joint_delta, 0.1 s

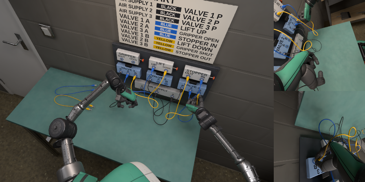R joints 113 47 -97 95 63 -38 -97, 720 -144 228, 100 0 -1, -1 59 -81, 2, tips 15 38 124, 24 53 125, 6 57 126, -10 43 56, -22 42 51. L joints 104 48 -66 84 102 -99 -18, 529 212 221, -23 21 -95, -46 84 30, 13, tips 17 -27 107, 17 -66 108, 6 -44 74, -10 -40 66, -22 -39 60. Torso joints 181. Base. Camera 42 -32 1104, 56 20 -80, 34 -94 -1

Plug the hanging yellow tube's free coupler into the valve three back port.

R501505501508497497503498t500501499i500504500m500500499r500499503l501498505 L500500500500500500500501t500500500i500501500m500500500r500500500l501500500 B500500500
